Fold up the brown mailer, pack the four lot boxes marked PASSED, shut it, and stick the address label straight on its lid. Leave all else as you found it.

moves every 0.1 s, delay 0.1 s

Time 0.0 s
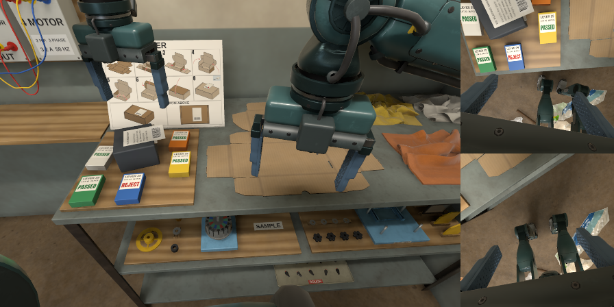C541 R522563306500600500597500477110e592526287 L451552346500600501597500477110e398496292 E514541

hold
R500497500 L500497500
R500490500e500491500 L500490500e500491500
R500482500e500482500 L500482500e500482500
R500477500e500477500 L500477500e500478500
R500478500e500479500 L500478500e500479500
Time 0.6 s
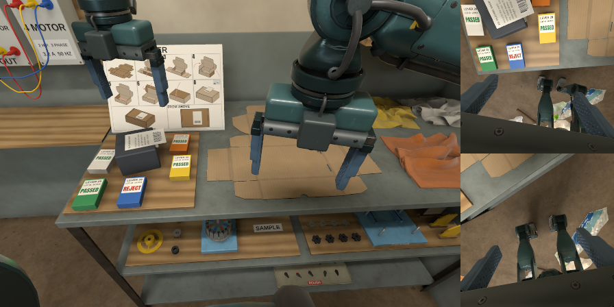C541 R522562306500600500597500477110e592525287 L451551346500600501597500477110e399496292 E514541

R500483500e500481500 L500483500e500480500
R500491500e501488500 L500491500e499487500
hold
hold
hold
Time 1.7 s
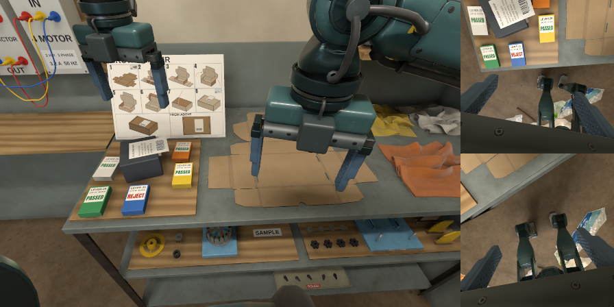C541 R522563306500600500597500477110e593526289 L451552346500600501597500477110e400496292 E514541

B522475530
B526471535
B529468539
B530467541
B530467541
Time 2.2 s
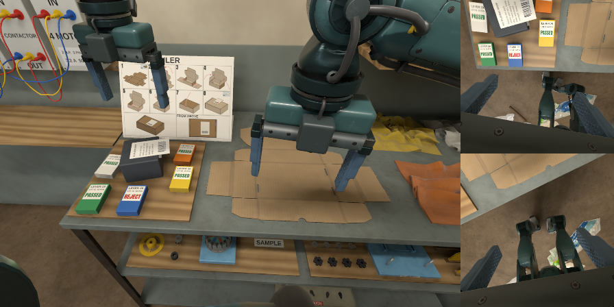C541 R522563306500600500597500477110e593526290 L451552346500600501597500477110e399496292 E514541

B529468539
B527470536
B523474532
B519478527
B514484520
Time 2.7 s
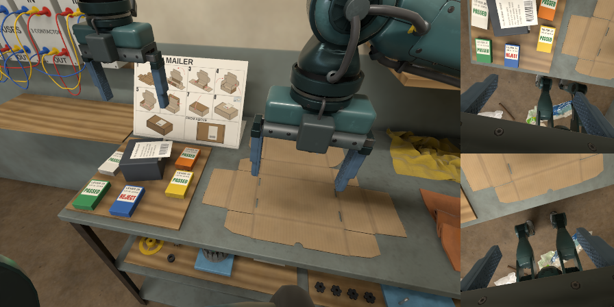C541 R522563306500600500597500477110e592526289 L451552346500600501597500477110e399496292 E514541

B509490512
hold
hold
hold
hold
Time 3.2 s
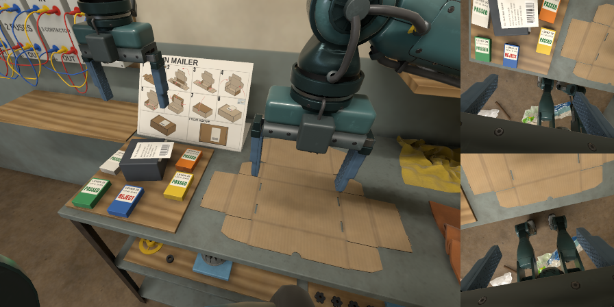C541 R522563306500600500597500477110e592526287 L451552346500600501597500477110e399496292 E514541

hold
E497501
E481506
E459514
E444519
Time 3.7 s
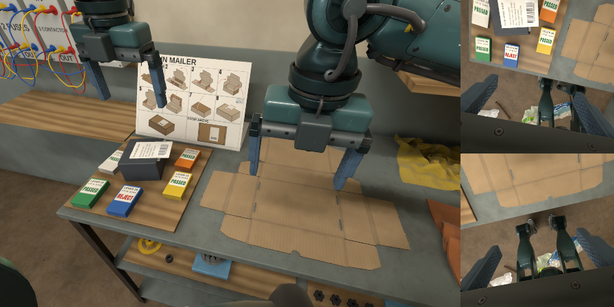C542 R519562307500600500598500481110e589525291 L446551344500600501598500481110e396496289 E512542

E449517
hold
hold
hold
hold
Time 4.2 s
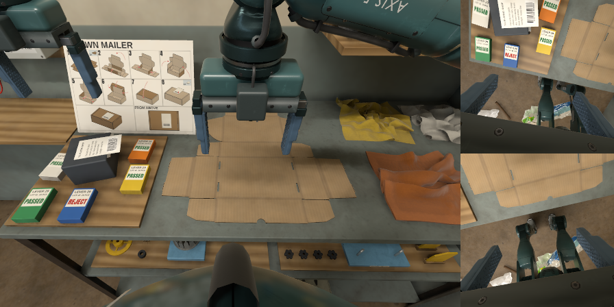C545 R503561311500600500600500501110e575524309 L424550332500600501600500501110e386495268 E500546

hold
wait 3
R498501498499501501500
R495502496497502503500
R492502493494504505500e502503500
R489502491492506507500e502503500
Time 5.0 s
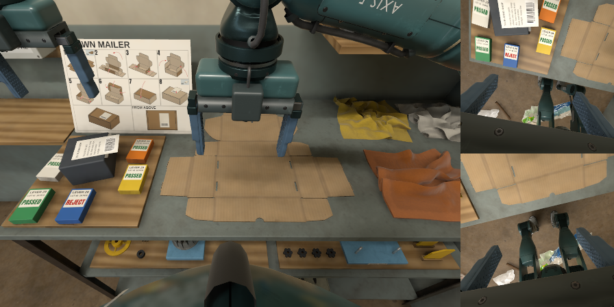C545 R501562309496600495600504498110e575525309 L424550332500600501600500501110e386494267 E500546

R485502488490507509500e503504500
R482501485488509511500e503506500
R479499483485511512500e504508500
R476495482481514513500e505510500
R473491482478516514500e506512500
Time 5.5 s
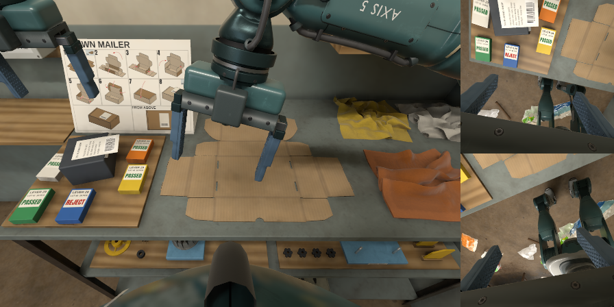C545 R491561300473593473595520476110e577528309 L424550332500600501600500501110e386494267 E500546

R471487483476518515500e508511499
R470481486472521515500e507512499
R469475490469523514500e507513499
R470470497466524514500e506516499
R471466506462526514500e508516498 Le500500500
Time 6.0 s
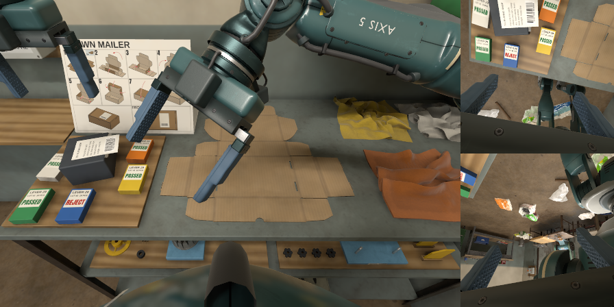C545 R474550294436559450570516430110e580535309 L424550332500600501600500501110e386494267 E500546

R474462516458528513500e509517498
R478461527455528512500e508517497
R483463540453529511500e509518496
R489469553450529510500e508516496
R497477564447529510500e509517495
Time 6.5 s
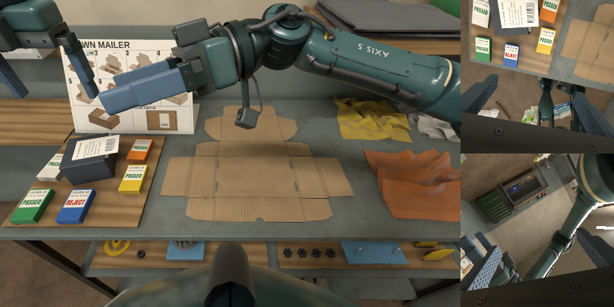C545 R463530311405503468527453416110e585544307 L424550332500600501600500501110e386495267 E500546

R505489573445530510500e510517494
R514503579444530510500
R522520581443530510500
R530536579442530510500
R538550574442530510500
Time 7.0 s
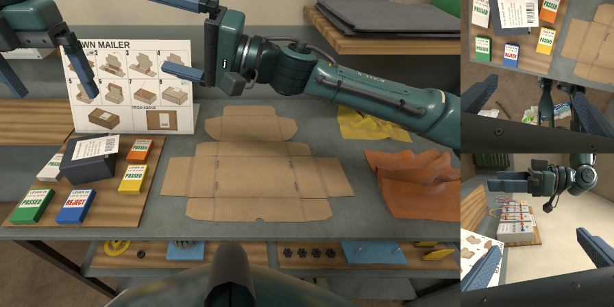C546 R472536353407486534512401493110e590553304 L424550332500600501600500501110e386494267 E500546

R545563565443530510500
R550572552444531510500e507517492
R553578539445532511500e506518492
R555578524446532511500e507513492
R553572510448532510500e505509494
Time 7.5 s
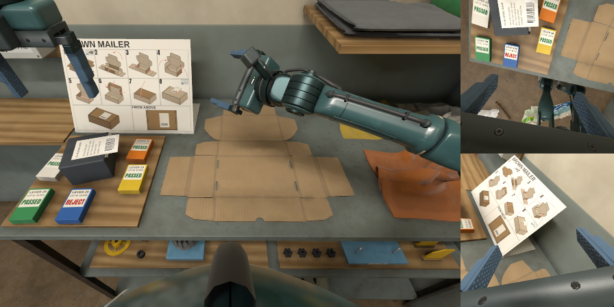C546 R498574379440533573550444566110e594560299 L424550332500600501600500501110e386494267 E500546

R547562498451530510500
R539550489456526510500
R531537483460523510500
R523526479464520510500
R517517478467517510500
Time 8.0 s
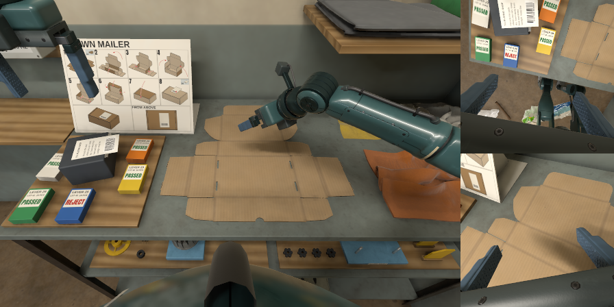C545 R518598373460577550585511552110e596562297 L424550332500600501600500501110e386494267 E500546

R512509479470515509500
R508503479473512508500
R505499479476510508500
R503497481479508508500
R502495483482507507500
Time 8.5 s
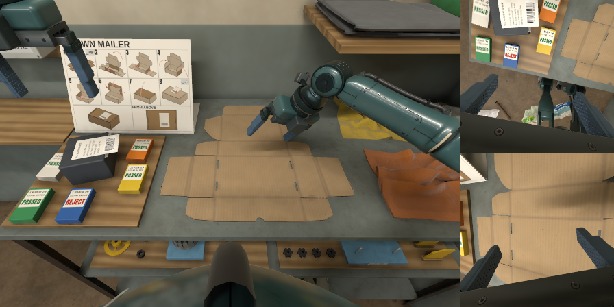C545 R523600362454587518588543519110e597562297 L424550332500600501600500501110e386494267 E500546

R501493485484505506500
R501494488487503504500
R500494490490503504500
R500495493492502503500
R500497495495501502500
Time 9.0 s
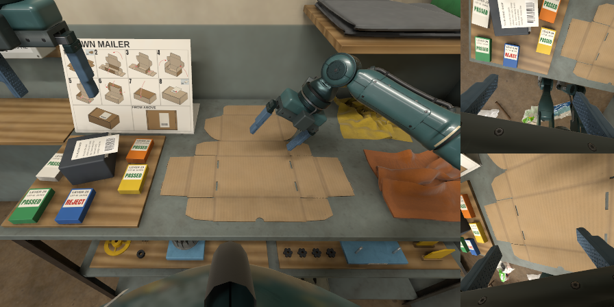C545 R523597356447585501585552502110e597562297 L424550332500600501600500501110e386494267 E500546

hold
hold
hold
L499500500
L496500500501499500500
L491499499501497499500
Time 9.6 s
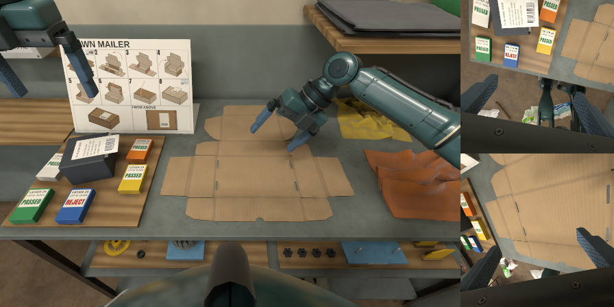C546 R523597355447585500585553501110e597562297 L423550332500600502600500502110e386495267 E500546

L485498498502495498500e491502488
L479498497503494497500e488502482
L474498495504492496500e485505478
L471500493504491494500e483509474
L469503492504490493500e481514472
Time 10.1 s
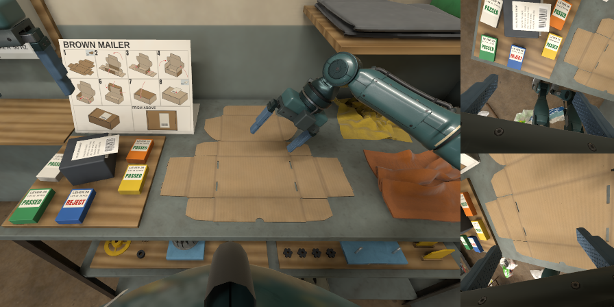C545 R523597355447585500585553501110e597563297 L412549330506599508599492514110e379498257 E500546

L470506490505489491500e479520470
L473510490505489490500e479524470
L477514490505491488500e480529472
L483519491504492486500e482534475
L492522494504493485500e484539480
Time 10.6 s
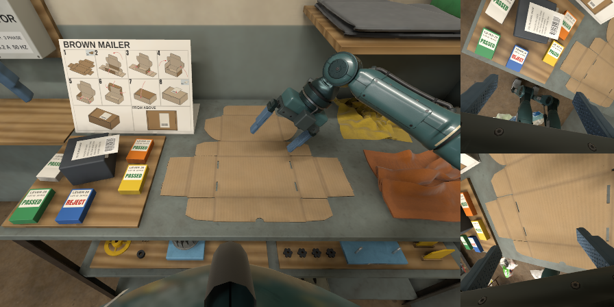C545 R523597355447585500585553501110e597563297 L398556325525595520591470530110e368512241 E500546

L501525497504495485500e486543486
L511525499504498484500e489546491
L519525501502501485500e493544500
L526524502501504487500e495544508
Re500500500 L531522501499506489500e499542512
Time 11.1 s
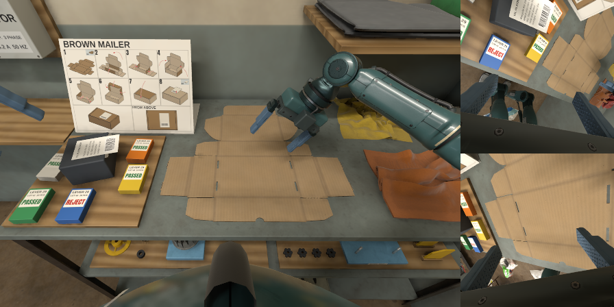C545 R523597355447585500585553501110e597562297 L405569325550583525578444529110e363536238 E500546

L536519501499508490500e502539516
L539515503499510492500e505533523
L540512502499511494500e507528525
L541507502500511496500e508523525
L539505501500511497500e509518526
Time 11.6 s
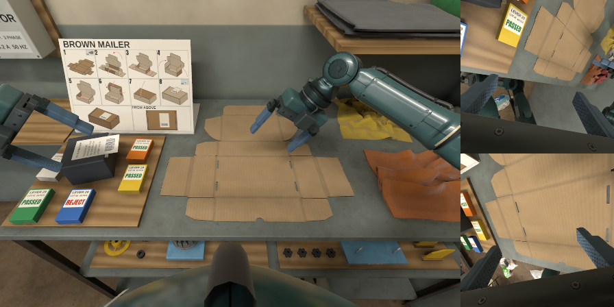C546 R523597355447585500585553501110e597563297 L427577326564575513574434516110e366554250 E500546

L535503500500511498500e509512525
L531502500500510499500e509511522
L526500499501508499500e508507518
L521500499501506500500e507504515
L514499499501505500500e505502511
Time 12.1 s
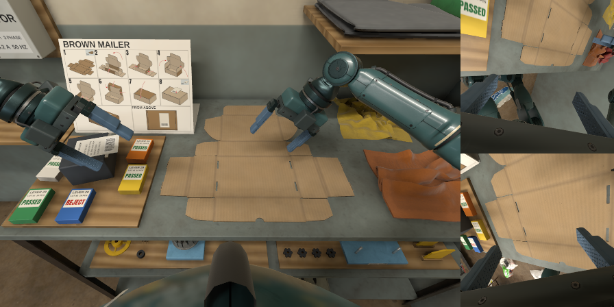C545 R523597355447585500585553501110e597563297 L443578326567574502574433503110e370559262 E500546

L508500499e503501506
L503500500500501500500
hold
hold
hold
R502508500499500494500 L519513511500500504460
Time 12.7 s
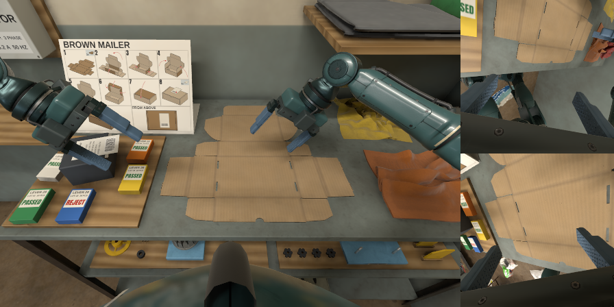C545 R523597355447585500585553501110e597563297 L445578326567574500574433500110e371559264 E500546

R503516500499500488500 L539527522500500507460
R503521501500500486500 L548533528500500509460
R504520500500500487500 L547531528500500509460
R504520499500500487500 L548530527500500509460
R503520500500500488500 L547531527501499509460
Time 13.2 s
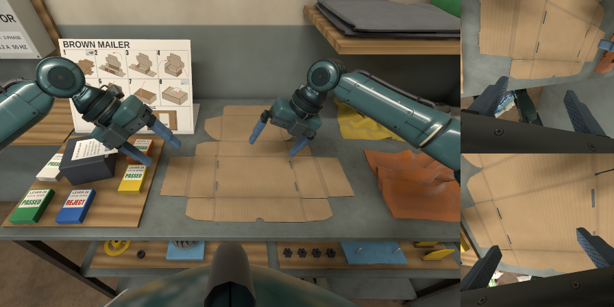C545 R525606355466594499594534500110e592562300 L466592338556583499583444500073e390569286 E500546

R502519501500500490500 L547532527501499509460
R502516500500500493500 L547532527501500509460
R501515500500500496500 L546533527500500509460e553500529
R501516500500500498500 L542535525500500509467
R500515500 L529539517501499506500
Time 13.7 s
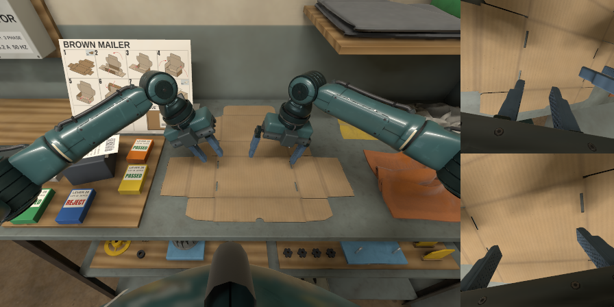C545 R526615355479598499598521500110e588564302 L490609352541591499591459500028e417571302 E500546

R500513499 L514540508
R499508499 L504527503501500501500
R500503500 L501509501
hold
hold
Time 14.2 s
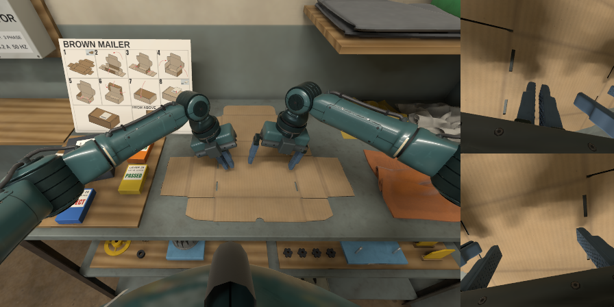C545 R526620355479598499598521500110e588565301 L496622356537593500593463500008e423574302 E500546

hold
hold
R500507501 L501507500
R500514501 L503514500
R499516500 L502516500
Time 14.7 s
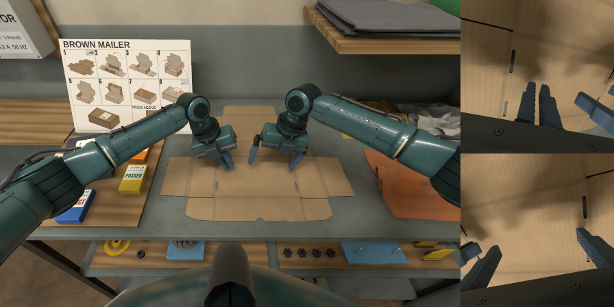C545 R526623355479598499598521500110e587566301 L497625356537593500593463500008e424575302 E500546

R499513499 L501512499
R500507493 L500507493
R501503486 L501505484
R502504476 L502505474
R502504469e520501488 L503505467
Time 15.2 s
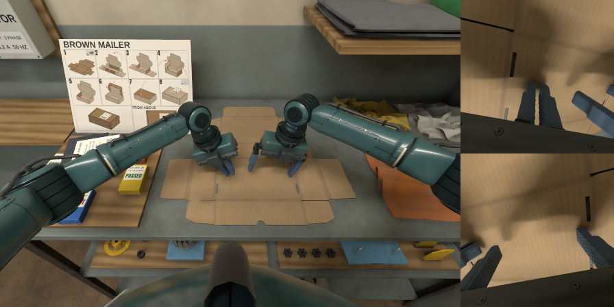C545 R526626350480598500598520501110e591568298 L497627351538593501593462500007e421578299 E500546

R502503465499500501500 L503505464e483507490
R502503465 L503505464
R501503472 L502505470498500500500
R501503480 L501504478
R500500489 L501502488
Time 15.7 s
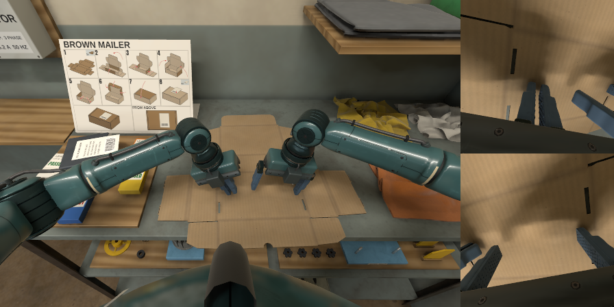C545 R527626336480598500598520501110e599568293 L499627336538593501593462500007e414581295 E500546

R500495497 L501497496
R500485502 L500487500
R500478503 L500479502
R500484501 L500484502
hold
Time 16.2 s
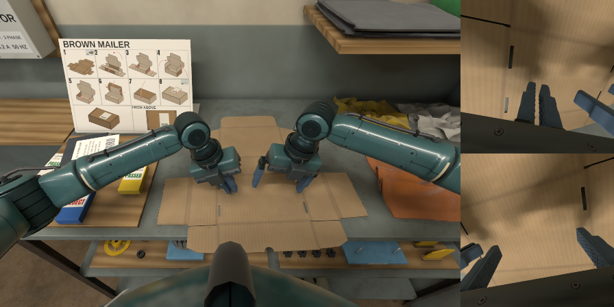C545 R527619335479598500598521501110e600566293 L499621336538593500593462501008e414578297 E500546

hold
hold
R501502528502499497500 L486497519504498504540
R503504555504499493500 L472495538507497508540
R503504565504499492500 L466494547508497509540
R504504564504499492500 L468494545508497509540
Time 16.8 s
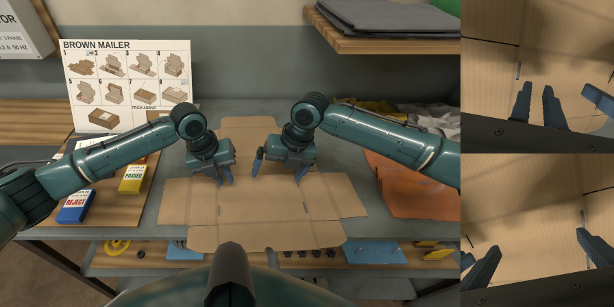C546 R528620350486599502599514502110e589565301 L491619346530595507595469501026e413574299 E500546

R505503559504499492500 L474495543508497509540e504483510
R504503554504499493500 L481498542508498508540
R503508548505499494500 L486500545508498508500
R502516538507499495500 L491502549508497508500
R502519524506499496500 L497504552508497508500
